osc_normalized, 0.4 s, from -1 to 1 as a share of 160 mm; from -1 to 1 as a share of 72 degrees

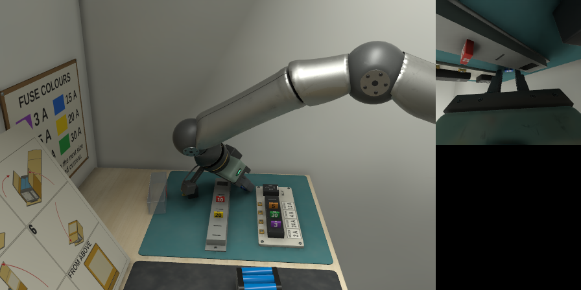R 595 -280 16, -49 -50 -71, 71 -71 1, 28. Camera 603 585 464, 6 -93 -37, -100 -7 1

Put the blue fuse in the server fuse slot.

[-0.001, -0.001, -0.004, 0.003, 0.009, 0.006, 0.84]
